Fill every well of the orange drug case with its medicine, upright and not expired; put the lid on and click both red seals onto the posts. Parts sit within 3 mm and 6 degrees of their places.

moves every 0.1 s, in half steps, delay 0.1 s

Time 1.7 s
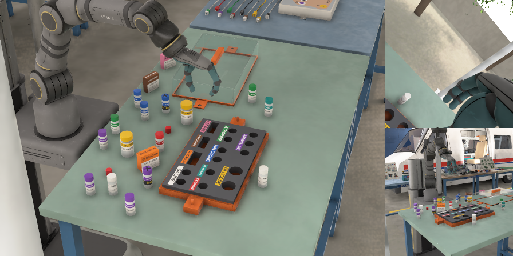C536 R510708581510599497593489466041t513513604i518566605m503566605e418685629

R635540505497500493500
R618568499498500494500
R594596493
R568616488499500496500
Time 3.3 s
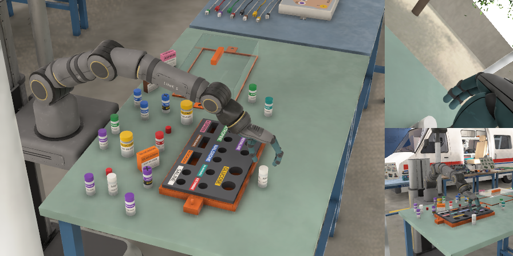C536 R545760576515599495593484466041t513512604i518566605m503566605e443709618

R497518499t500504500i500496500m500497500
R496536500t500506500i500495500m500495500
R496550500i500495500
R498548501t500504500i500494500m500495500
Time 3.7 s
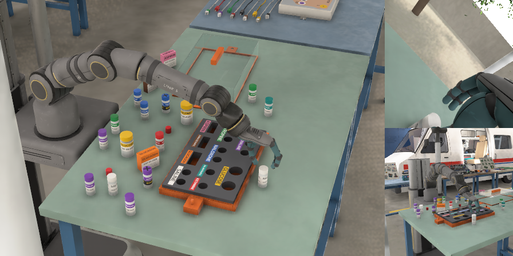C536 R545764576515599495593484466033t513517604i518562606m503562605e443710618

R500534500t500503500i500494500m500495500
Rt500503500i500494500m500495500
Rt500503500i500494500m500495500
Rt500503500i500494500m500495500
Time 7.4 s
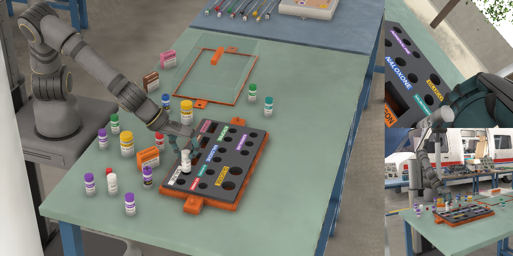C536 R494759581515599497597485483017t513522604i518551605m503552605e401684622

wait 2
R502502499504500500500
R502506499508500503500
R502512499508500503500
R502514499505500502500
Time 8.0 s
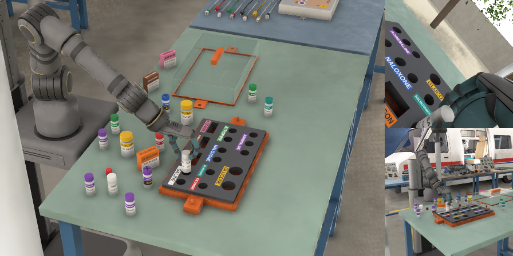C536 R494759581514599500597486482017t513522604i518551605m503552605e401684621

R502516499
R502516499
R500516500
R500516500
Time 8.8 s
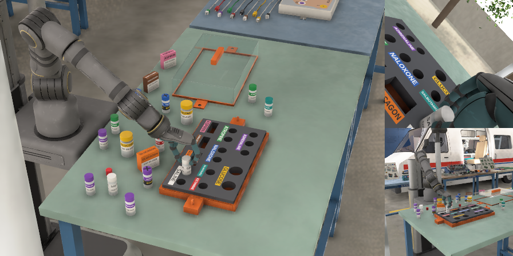C536 R494764581514599501597487482017t513522604i516551605m503552605e402686618

R502516499t502513496i501489496m501498499
R502512499
hold
Rt501514497
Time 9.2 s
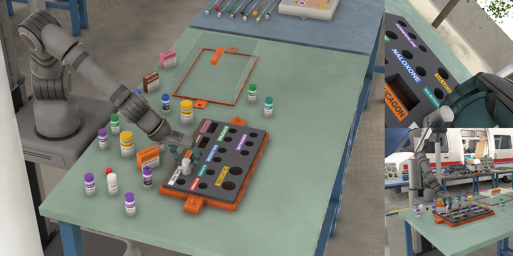C536 R495767581514599501597487482017t514521604i518551605m504552605e402687616

R500502500
hold
Ri499489496
Rt500510498i499492498m500499500
Rt500502500i500498500
Rt500499500i500501500m500501500
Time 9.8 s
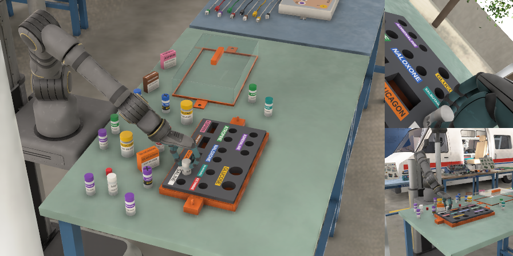C536 R494767582514599501597487482018t514521605i518552606m504552605e402687616

Rt500498500m500501500
Rt500498500i500502500m500502500
Rt500498500i500502500m500503500
R500494500t500494500i500510500m500508500
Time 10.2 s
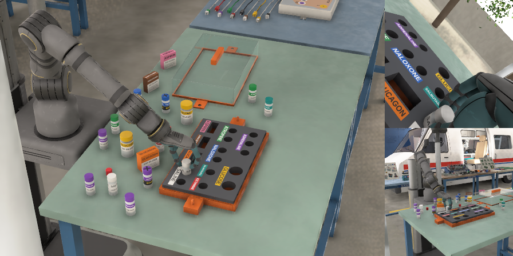C536 R494767582514599501597487482022t514519605i518553606m504553605e402687616

R500476500t500495500m500509500
R500454500t499498500
R501426497
R501412497
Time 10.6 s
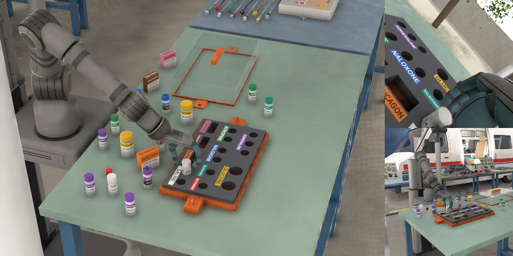C536 R494763582514599501597487482035t513515605i518563606m504562605e402685620

R500418500
R500436500
R500462500
hold
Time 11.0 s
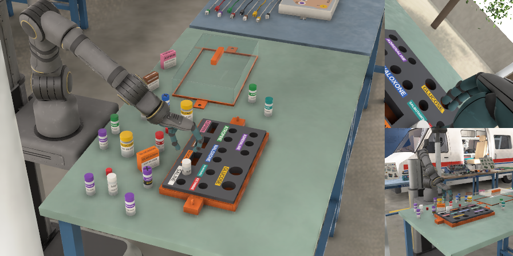C536 R494751581514599501597487482035t513515605i518563606m504563605e401682626

hold
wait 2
R502502499
R502512499e499514498
R500528500e499528498
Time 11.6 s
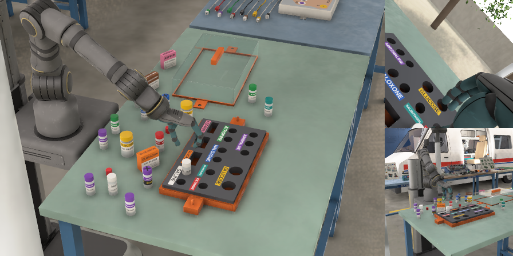C536 R494749581514599501597487482035t513515605i518563606m504563605e401682626

R500540500e500542500
R500540500e501540502
Re501528502
hold
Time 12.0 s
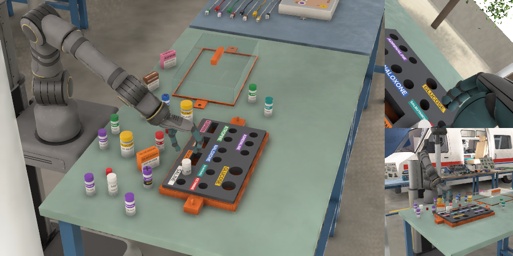C536 R494755582514599501597487482035t513515605i518563606m504563605e401688626

hold
hold
hold
R508500516t500497500i500503500m500504500
R521500537501498502500
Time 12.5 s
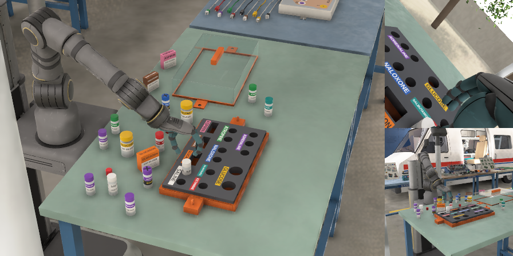C536 R495756582514599501597487482036t513515605i518563606m504564605e401689626

R538500569501496502500m500503500
R551500594500494504500
R561500614500494504500
R566500625500494504500
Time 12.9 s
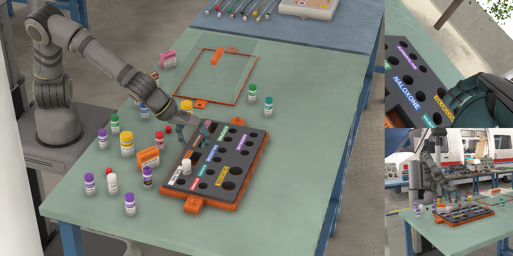C536 R501756595512599501598488484041t513513605i518566606m504566605e404688630

R570500630500494504500
R571500633500492504500
R571498633500492504500
R571498633500492504500
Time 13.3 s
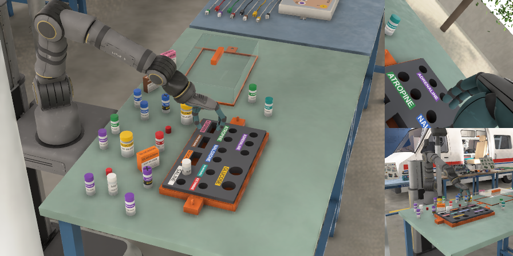C536 R512756615509600501599491488041t513513605i518566606m504566605e410688634

R569500634500494506500
R571500633500494504500
R571500633500494504500
R571500633500494504500
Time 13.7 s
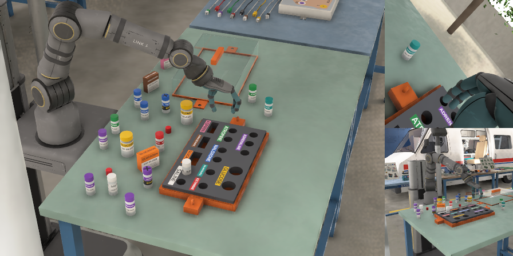C536 R523756636506600501600494492041t513513605i518566606m504566605e419690636

R571500633498494505500
R569500634498492505500
R569500634498492505500
R569502632500492504500
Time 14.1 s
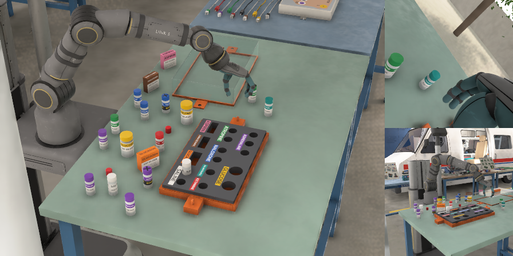C536 R534756658502600500600498496041t513513605i518566606m504566605e431696640

R566510625
R559518614499494503500
R545524588
R531528557
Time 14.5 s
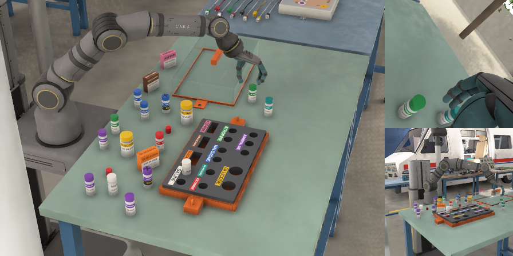C536 R544758676500600500600500499041t513513605i518566606m504566605e444706648

R515522528500498500500
hold
hold
hold
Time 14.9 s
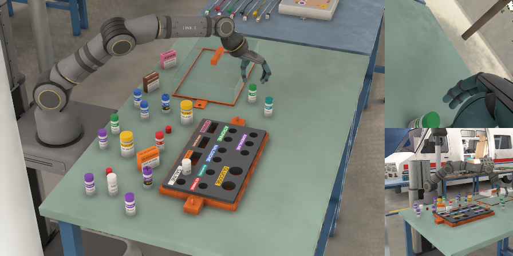C536 R546761680500600500600500500041t513513605i518566606m504566605e446709651

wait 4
R499496496
hold
hold
hold
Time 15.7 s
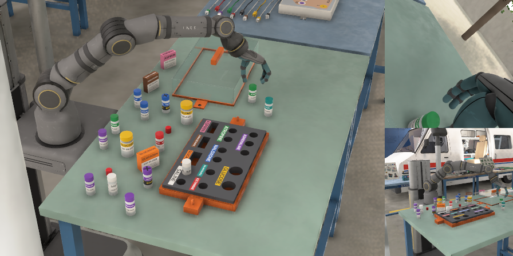C536 R546761680500600500600500500041t513513605i518566606m504566605e446708651

hold
R498514501t500506500i499494500m500495500
R498528501
R498540501t500506500i500494500m500495500e506506493
R500540500t500505500i500493500m500495500
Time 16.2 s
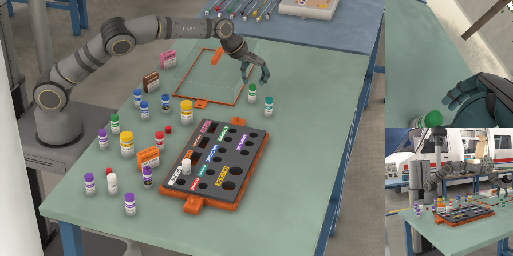C536 R546764680500600500600500500031t513518605i517560606m504562605e446709651

R499528498t500505500i500493500m500495500
Rt500505500i500493500m500495500
Rt500505500i500493500m500495500
Rt500500499i500498500m500495500
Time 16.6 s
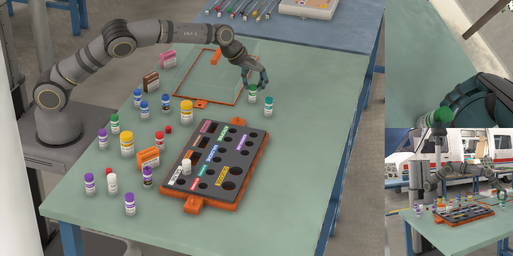C536 R546768680500600500600500500021t513522605i518554606m504556605e447709650

Rm500495500
Ri500499499m500495500
Rt500502500i500496499m500499500
Rt501510499i500492498m500499499
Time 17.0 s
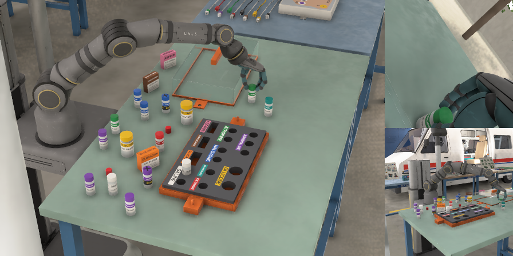C536 R546768680500600500600500500020t513520604i518553606m504552606e447709650

Rt501517496i499488496m500497498
Rt502522493i499486495m500495497
Rt501515496i499490497m500496498
Rt502513496
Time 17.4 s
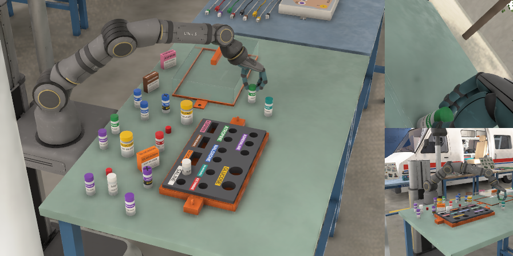C536 R546768680500600500600500500017t512523604i518552606m503553605e447709650

R499488498
R499470496
R493450481500502500500
R484434453500504500500
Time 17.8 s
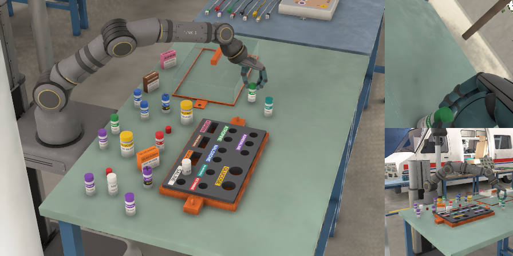C536 R546765680500600500600500500017t512522604i518552606m503552605e446709650

R473436418500508500500
R461448389500510500500
R454466370500512500500
R451482362500514500500
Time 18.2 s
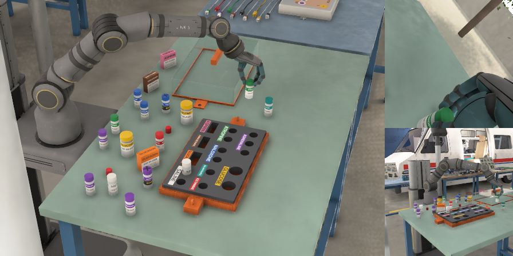C536 R541756665500600500600500495017t513522604i518551606m503553605e439701643

R449492359501514502500
R449498359501514502500t501513497
R451500362501514502500
R453500368500514500500
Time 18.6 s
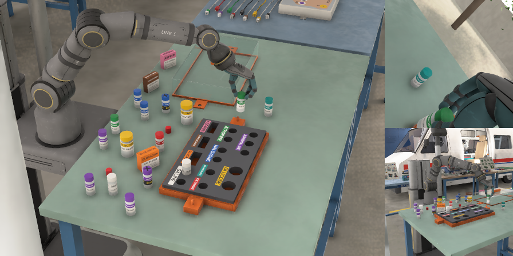C536 R533755643500600500599500487017t513522604i518551606m503553605e429695637

R461506393
R474516428
R486520463498504501500
R494516485
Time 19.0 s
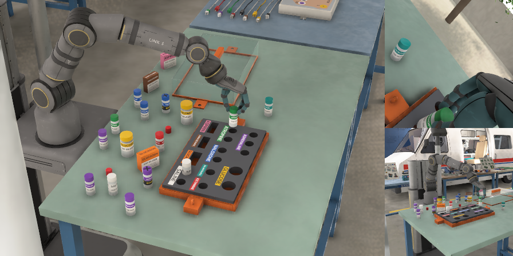C536 R528757630500600500599500483017t513522604i518551606m503553605e425693634

hold
hold
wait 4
R502500499
Rt500513496
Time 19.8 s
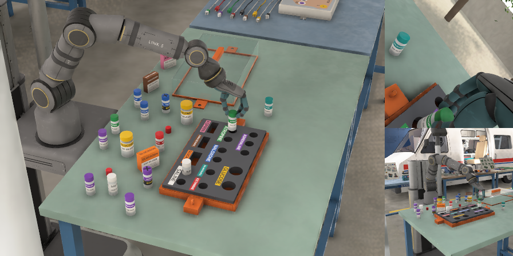C536 R528758629500600499598500482017t513522604i518551606m503553605e425693634

hold
R500500500
hold
hold
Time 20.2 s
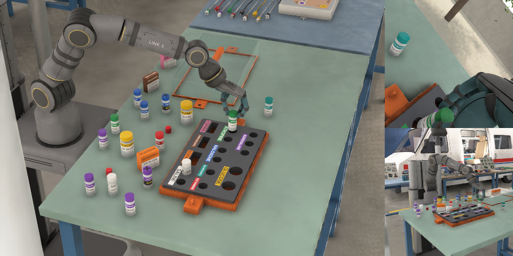C536 R528758629500600499598500482017t512522604i518551606m503553605e425693634

R500500500501500497500
R499504503502500495500
R500508504503500492500
R499514503
R500514500
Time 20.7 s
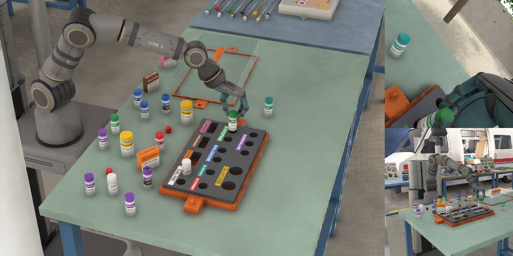C536 R528759630503600500598497482017t512522604i518551606m503553605e424693634

R499516498
R500516500
R500516500
R502514499
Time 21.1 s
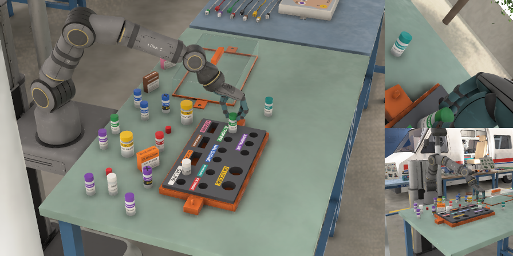C536 R528762630504600501598497482017t512522604i518551606m503553605e425693634

R499514498
R499514498
R500514500
R500516500
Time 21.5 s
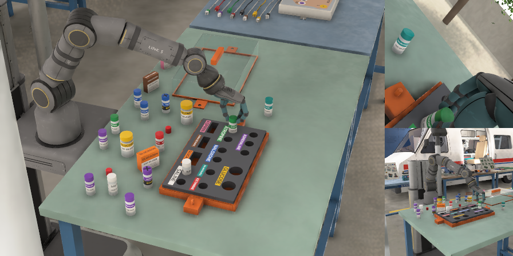C536 R528764630503600501598497482017t512522604i518551606m503553605e426694634

R500514500
R499510498
hold
hold
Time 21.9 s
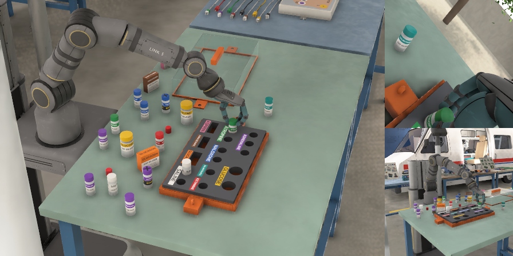C536 R528766630504600501598497482017t512523604i518551606m503553605e426694634

Rt501509498i500494498m500497499
Rt500502500i500499500m500499500
Rt500499500i500501500m500501500
Rt500499500i500502500m500502500
Rt500498500i500502500m500502500
R499498498t500498500i500503500m500503500
R499480498t500493500i499509500m500507500
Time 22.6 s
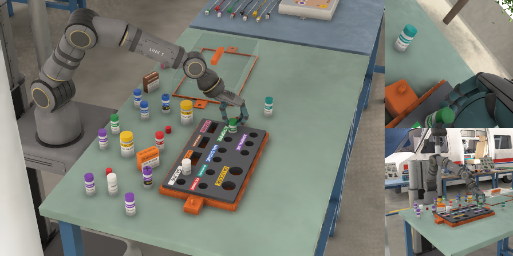C536 R528766630503600501598497482022t512520604i518554606m503555605e426694634

R495460498t500490500i500513499m500511500
R471442492t501493500
R440436483501500502500t501497500
R404448473
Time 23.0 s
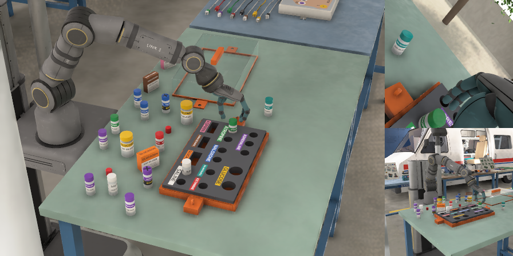C536 R525759629504600501598497482041t512512604i518566605m503566605e421691635

R378466468
R364484465499500503500
R357494463500500504500
R354502462
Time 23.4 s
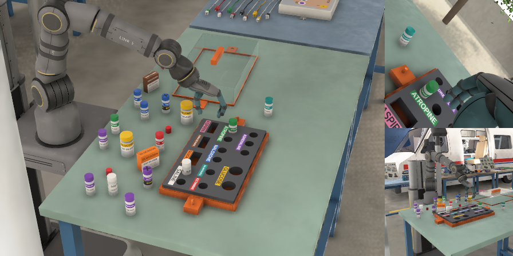C536 R505755624503600500598497482041t513512604i518566605m503566605e405685645

R356506461500500504500
R364512465
R378520468e441512568
R409528475
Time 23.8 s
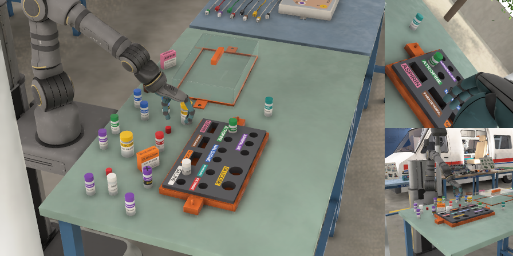C536 R483756618501600500598499482041t513512604i518566605m503566605e393686659

R440534483
R470528490
hold
R497506497499500503500
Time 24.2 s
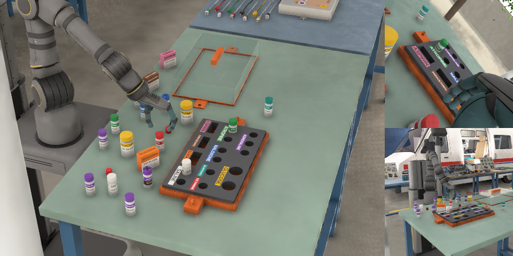C536 R475761616501600500598499482041t513512604i518566605m503566605e390686661

hold
hold
hold
R500514500t500506500i500495500m500495500
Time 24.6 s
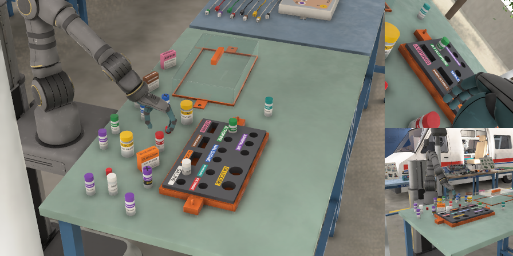C536 R475761616500600500598500482041t513512604i518566605m503566605e390686662

R500530500
R500540500m500495500
R502540499t500504500i500496500m500495500
R502528499t500504500i500496500m500495500
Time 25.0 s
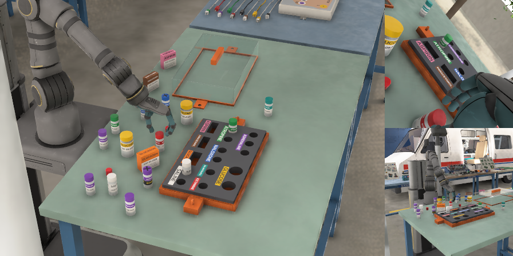C536 R475766616500600500598500482030t513518604i518561605m503561605e391686659

Ri500496500m500495500
Rt500504500i500496500m500495500
R499502498t500504500i500496500m500495500
Rt500504500i500496500m500495500
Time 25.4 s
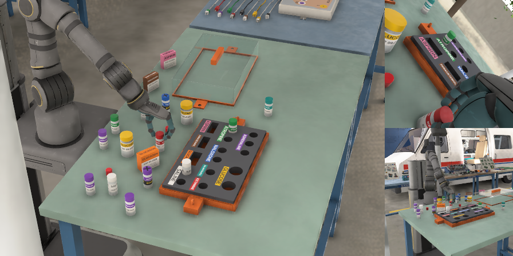C536 R475768616500600500598500482021t513522605i518556605m503555605e392686658

Rt500499500i500496500m500497500
Ri500496500m500500499
Rt500504499i500499500m500498499
Rt501513497i499496499m500496499
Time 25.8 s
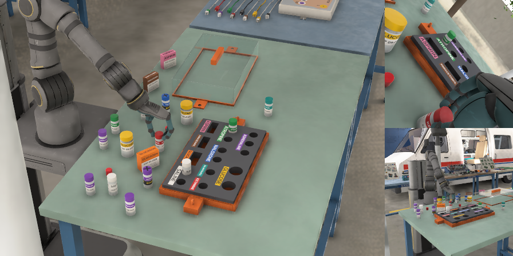C536 R475768616500600500598500482020t513521605i518553605m503553605e391686658

Rt501520494i499492497m501494498
Rt501514496i499493497
hold
Ri500492498m500493498
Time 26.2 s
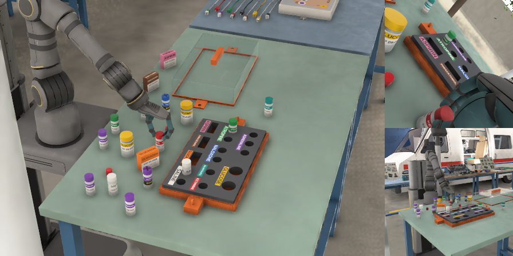C536 R475768616500600500598500482017t513524604i517554605m504553605e391686658

R502496499
R502482499
R501462497
R504432494
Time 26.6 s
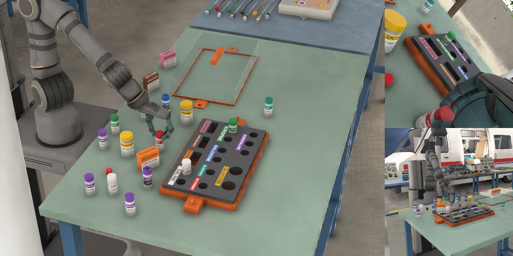C536 R475766616500600500598500482017t514524604i518553605m503553606e391686659

R508410488502502499500
R521400466502506499500
R537406441501512502500
R552428413501518502500
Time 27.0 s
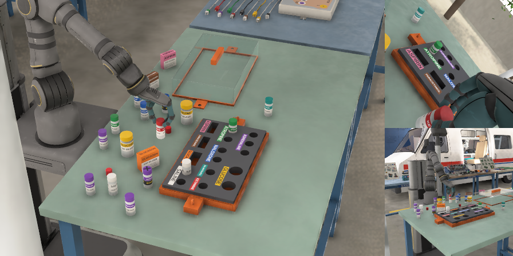C536 R477752613500600500598500480017t514524604i518553605m503553606e391686661

R565452396500522500500
R569474385500524500500
R572488382499524498500t500515496i499492497m501493497
R574496381499524498500t500517495i499490496
